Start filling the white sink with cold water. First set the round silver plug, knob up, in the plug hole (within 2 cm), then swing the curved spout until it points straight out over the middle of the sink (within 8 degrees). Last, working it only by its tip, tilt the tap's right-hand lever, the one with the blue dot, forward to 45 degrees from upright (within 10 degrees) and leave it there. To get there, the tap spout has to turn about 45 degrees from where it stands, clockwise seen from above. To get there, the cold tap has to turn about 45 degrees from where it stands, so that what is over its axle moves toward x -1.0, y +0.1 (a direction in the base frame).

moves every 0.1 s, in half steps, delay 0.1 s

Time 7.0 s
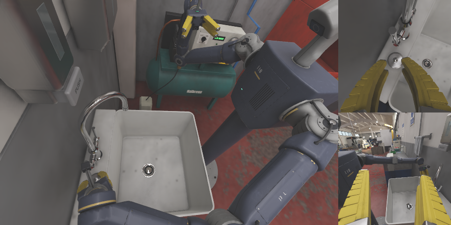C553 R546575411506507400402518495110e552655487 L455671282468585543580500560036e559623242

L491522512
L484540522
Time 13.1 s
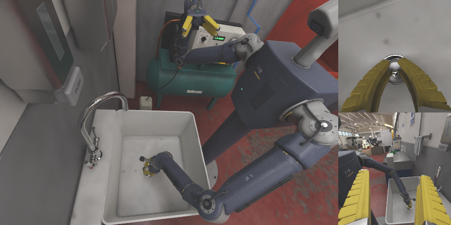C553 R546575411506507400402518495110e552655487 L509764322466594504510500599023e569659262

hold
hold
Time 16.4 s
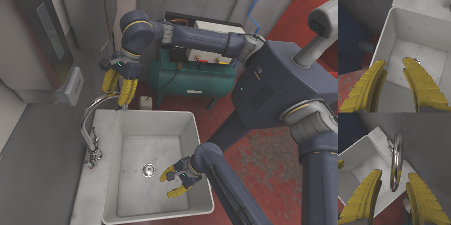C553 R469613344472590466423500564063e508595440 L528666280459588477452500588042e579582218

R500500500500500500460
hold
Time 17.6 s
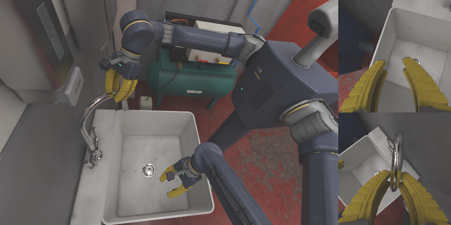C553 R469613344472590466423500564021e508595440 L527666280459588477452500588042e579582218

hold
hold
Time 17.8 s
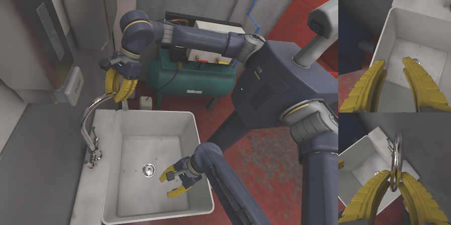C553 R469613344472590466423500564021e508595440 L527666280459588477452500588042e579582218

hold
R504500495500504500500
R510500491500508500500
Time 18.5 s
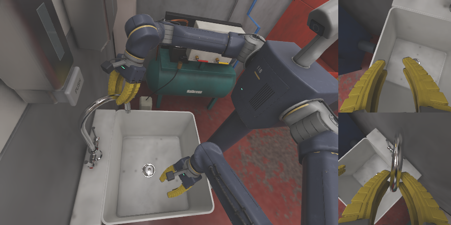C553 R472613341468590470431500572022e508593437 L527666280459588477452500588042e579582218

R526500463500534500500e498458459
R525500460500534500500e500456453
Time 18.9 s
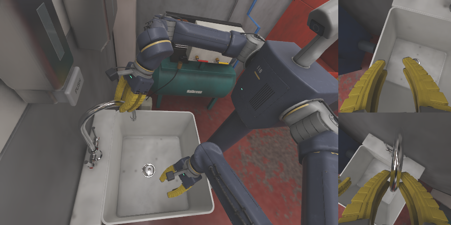C553 R477613333461590478451500587021e507584429 L527666280459588477452500588042e579582218

R517500457501536498500e507454439
R514500456500534500500e510456436
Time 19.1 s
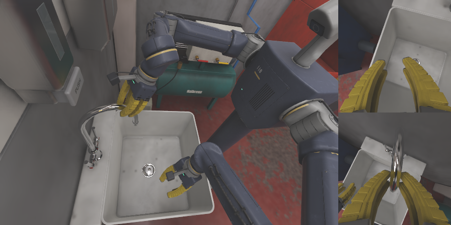C553 R480613329459590484463500593021e507579423 L527666280459588477452500588042e579582218

R511500457500532500500e512458438
R508500465500526500500e513462447
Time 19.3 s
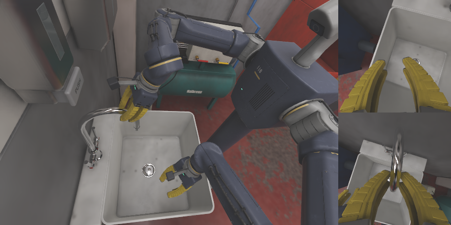C553 R481613324458590489475500597021e509574416 L527666280459588477452500588042e579582218

R505500474500518500500e510476461
R504500484500512500530
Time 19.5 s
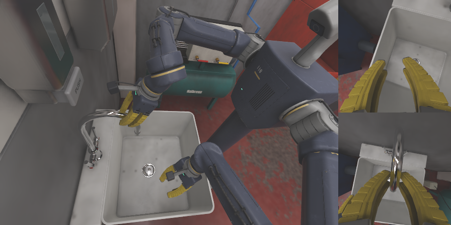C553 R482613321457590494486500599021e510570410 L527666280459589477452500587042e579582218

hold
hold
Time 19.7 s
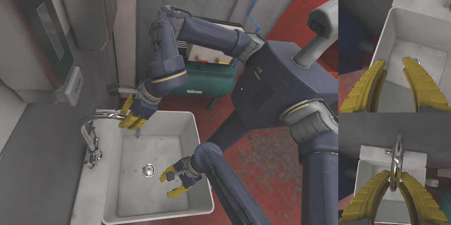C553 R482613319456590496491500600021e511569407 L527666280459588477452500588042e579582218

hold
hold
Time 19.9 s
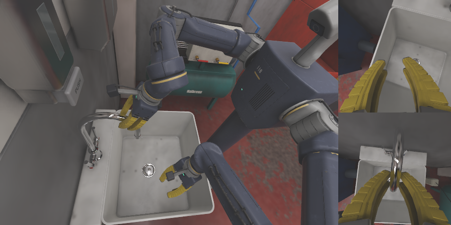C553 R482613318456590497491499600021e511569406 L527666280459588477452500588042e579582218

hold
R498500499
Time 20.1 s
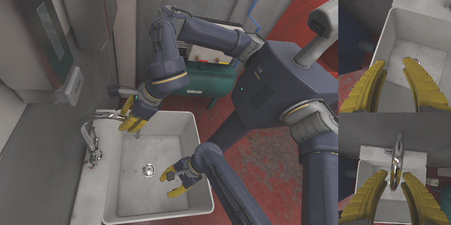C553 R482613318457590497491500600043e511569406 L527666280459588477452500588042e579582218

hold
hold
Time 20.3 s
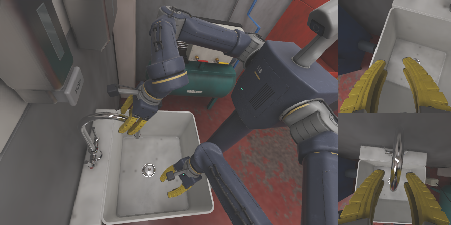C553 R482613318457590496491500600053e511569406 L527666280459588477452500588042e579582218

hold
R506488502
R512474507500500500485
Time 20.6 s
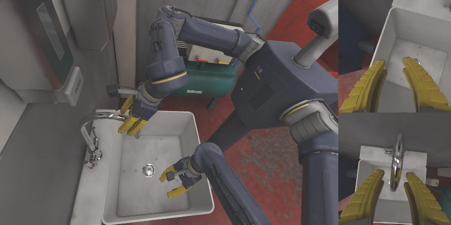C553 R482613318457590496491500600053e511569406 L527666280459588477452500588042e579582218

R520460526497500501500
R521462548
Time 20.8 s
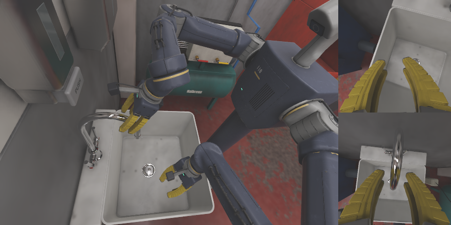C553 R483610319456590496491500600053e511567407 L527666280459588477452500588042e579582218

R506490577495498502500
R488528591495496502500
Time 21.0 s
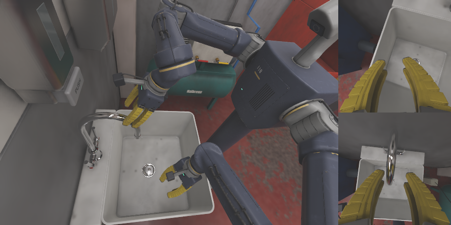C553 R486606324456590495491501600053e511564412 L527666280459588477452500588042e579582218

R469560591493496502500
R457572574493496502500
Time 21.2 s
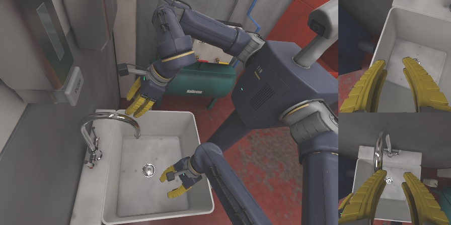C553 R485608333455589492489503599040e509567423 L527666280459588477452500588042e579582218

R441580545492496504500
R430584517494498504500
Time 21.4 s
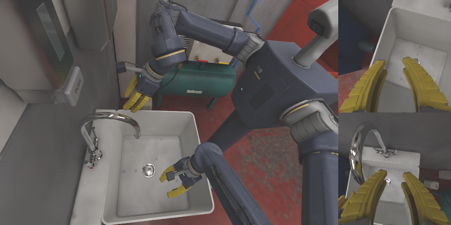C553 R480616341454588489488506599040e508574433 L528666280459588477452500588042e579582218

R423586496495498502500e496556505
R424584481495498502500
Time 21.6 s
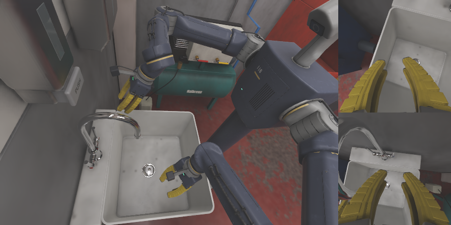C553 R473625344453587487487508599040e508582437 L527666280459588477452500588042e579582218

R424580475492496504500
R424582470494496506500
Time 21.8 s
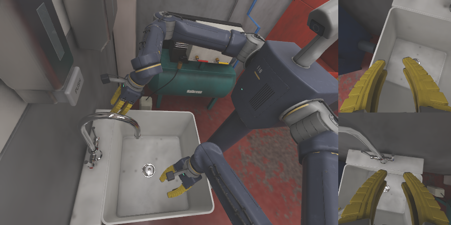C553 R465633342453587485486509599040e507587436 L528666280459588477452500588042e579582218

R427580472494498504500
R435578473494498504500
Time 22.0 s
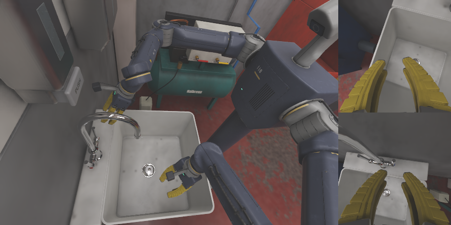C553 R457642339452586482484511598040e507594433 L527666280459588477452500588042e579582218

R446572478
R456566482
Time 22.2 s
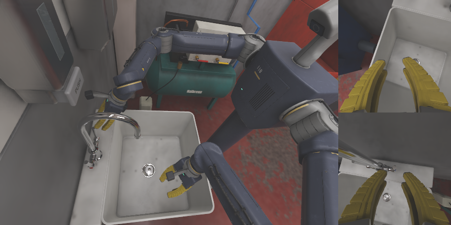C553 R450651336452585481484513598040e508601429 L527666280459588477452500587042e579582218

R469548487
R481532489
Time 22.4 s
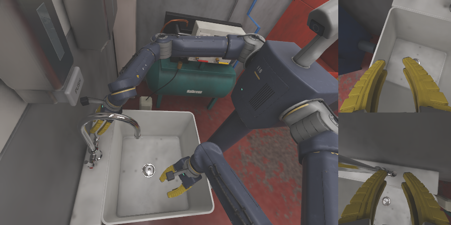C553 R445658335451585480483513598040e508606425 L527666280459588477452500588042e579582218

R491514495
hold
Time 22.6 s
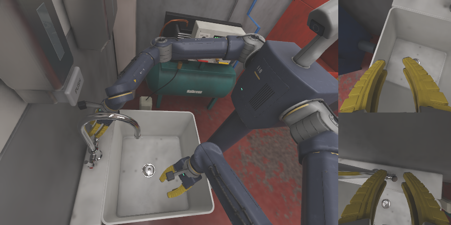C553 R443661333451585480483514598040e509608423 L527666280459588477452500588042e579582218

hold
R500498500500500500467
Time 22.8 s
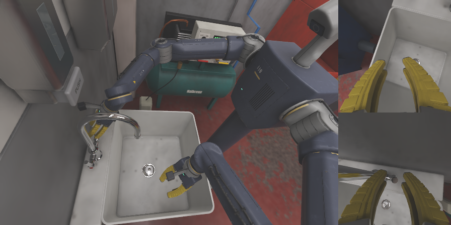C553 R443662333451585480483514598040e509609423 L527666280459588477452500588042e579582218

hold
hold
hold
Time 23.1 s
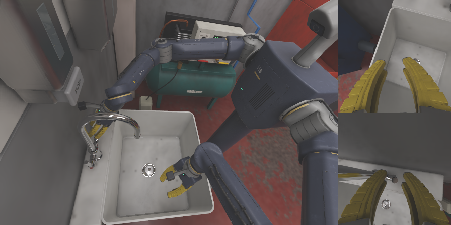C553 R443662333451585480483514598040e509609423 L527666280459588477452500588042e579582218

hold
hold
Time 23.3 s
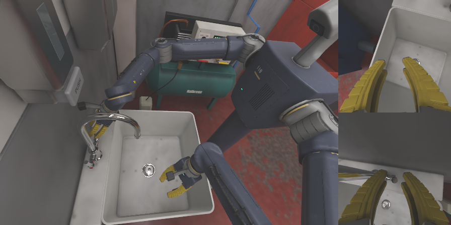C553 R443662333451585480483514598034e509609423 L527666280459588477452500588042e579582218

hold
hold
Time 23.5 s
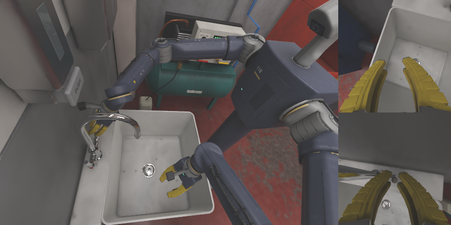C553 R443662333451585480483514598010e509609423 L527666280459588477452500588042e579582218

hold
hold
R508502501
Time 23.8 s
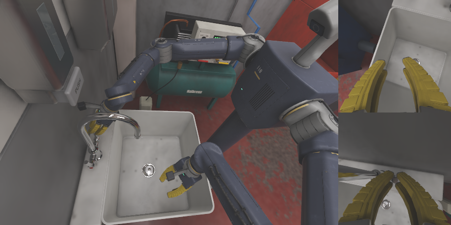C553 R443662333451585480483514598007e509609423 L527666280459588477452500588042e579582218

R519504500e497488508
R527506501e495480513
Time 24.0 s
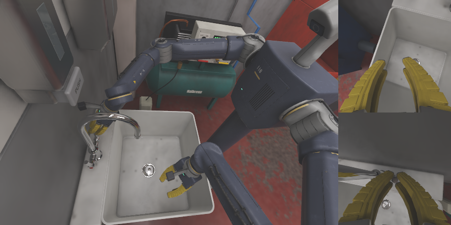C553 R443662333451585480483514598007e509609423 L527666280459588477452500588042e579582218

R535510502
R539514503501500498497
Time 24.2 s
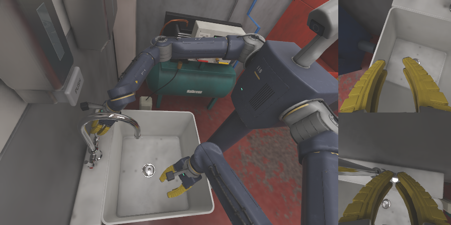C553 R445662333450584480483514598008e508607425 L527666280459588477452500588042e579582218

R539520503501500498505
R537524503
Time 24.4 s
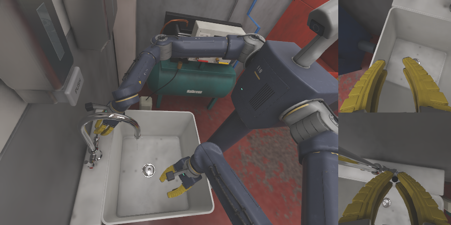C553 R449663334450584480483513598008e508607426 L527666280459588477452500588042e579582218

R535528502
R527526501
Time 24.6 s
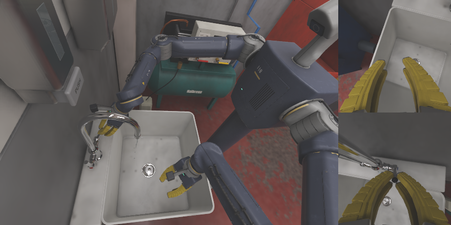C553 R453665334450584480483513598007e509607428 L527666280459588477452500588042e579582218

R519524500
R511518500501500498508
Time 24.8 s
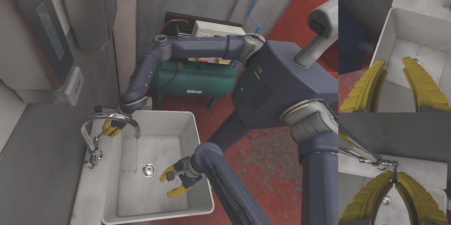C553 R456667334450584480483513598005e509609429 L527666280459588477452500588042e579582218

R504512499501500498528
hold
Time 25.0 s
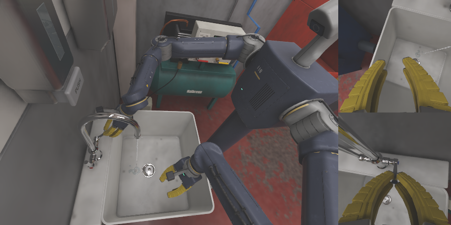C553 R457668335450585480483513598006e509609429 L528666280459588477452500588042e579582218

hold
R500498500
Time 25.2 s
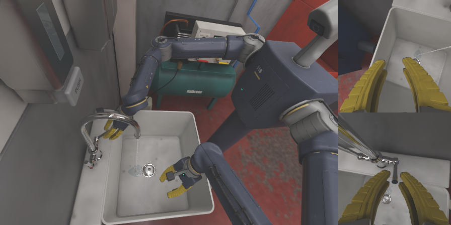C553 R457669334451585480483513598031e509610429 L527666280459588477452500588042e579582218

hold
hold
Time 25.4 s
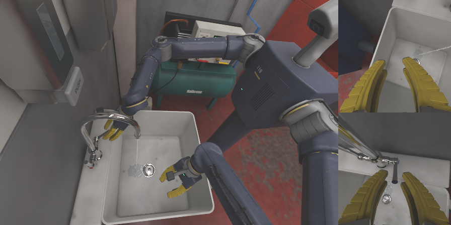C553 R457669334451585480483513598036e509610429 L527666280459588477452500588042e579582218

hold
R506490502500500500508
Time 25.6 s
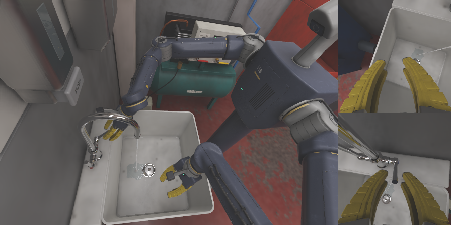C553 R457669334451585480484513598036e509610429 L527666280459588477452500588042e579582218

R512478507
R525458513
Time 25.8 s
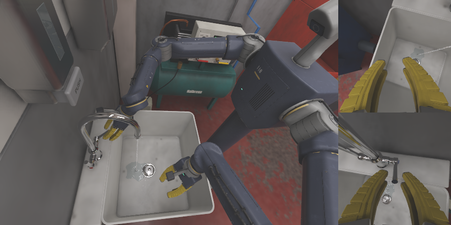C553 R457668335451585480484513598036e509609429 L527666280459588477452500588042e579582218

R533442520
R538428535
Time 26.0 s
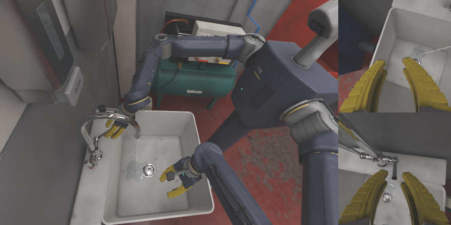C553 R460664336451585480483513598039e509607431 L527666280459588477452500588042e579582218

R543422545
R542420554
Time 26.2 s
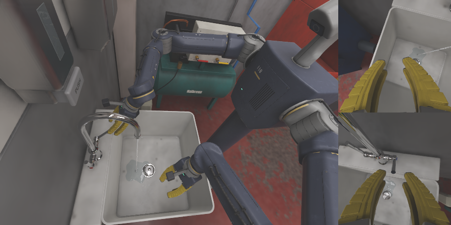C553 R464657339451585480483513598045e508602436 L527666280459588477452500588042e579582218

R542422555
R539430552
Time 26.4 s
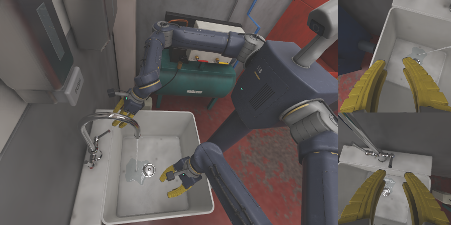C553 R468648344450584480483514598045e508596442 L527666280459588477452500588042e579582218

R534440546
R525456532
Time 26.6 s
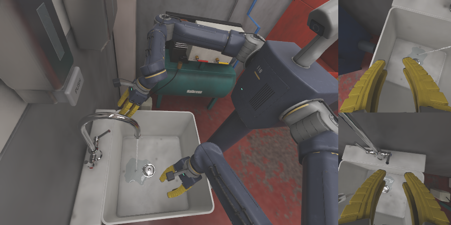C553 R473641350450584480483514598045e509591448 L527666280459588477452500588042e579582218

R514472520
R505488508
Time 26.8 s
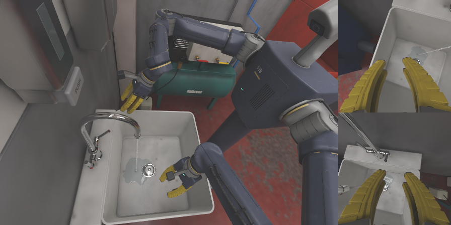C553 R476636354450584480483514598045e510587452 L527666280459588477452500588042e579582218

R501496503
hold
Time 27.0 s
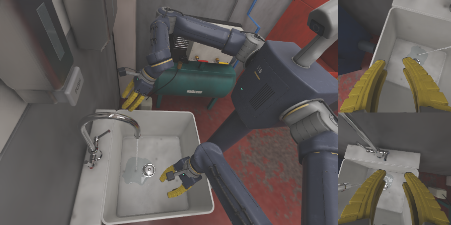C553 R476634355451585480483514598045e510586453 L527666280459588477452500588042e579582218

hold
hold
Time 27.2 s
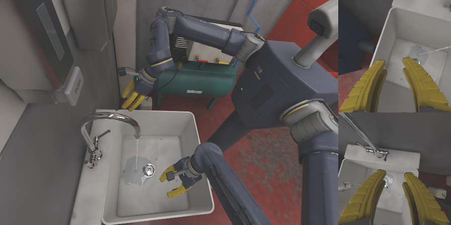C553 R476634355451585480483513598045e510586453 L527666280459588477452500588042e579582218

hold
hold
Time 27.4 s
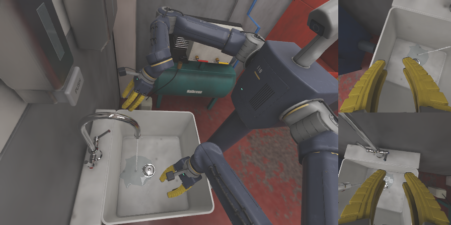C553 R476634355451585480484513598045e510586453 L527666280459588477452500588042e579582218

hold
hold
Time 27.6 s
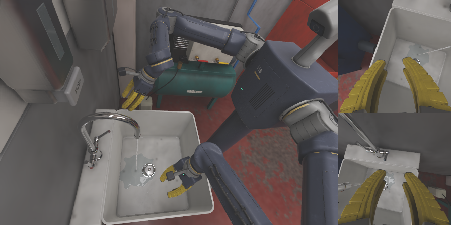C553 R476634355451585480484513598045e510586453 L527666280459588477452500588042e579582218

hold
hold
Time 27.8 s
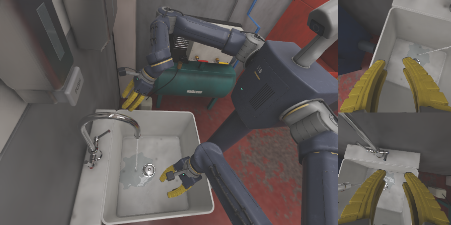C553 R476634355451585480484513598045e510586453 L527666280459588477452500588042e579582218

hold
hold
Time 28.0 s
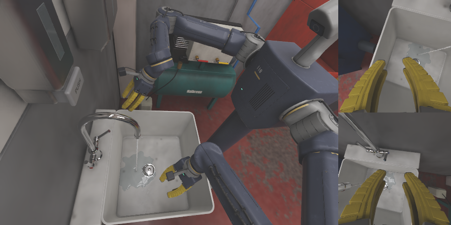C553 R476634355451585480484513598045e510586453 L527666280459588477452500588042e579582218

hold
hold
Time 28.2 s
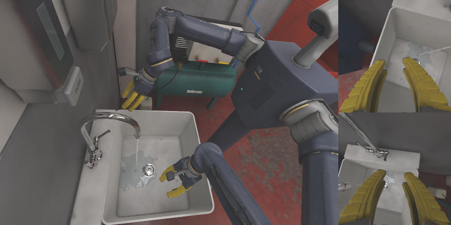C553 R476634355451585480484513598045e510586453 L527666280459588477452500588042e579582218

hold
hold
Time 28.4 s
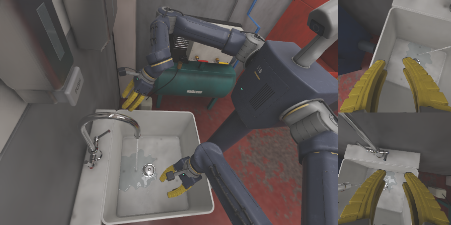C553 R476634355451585480484513598045e510586453 L527666280459588477452500588042e579582218

done
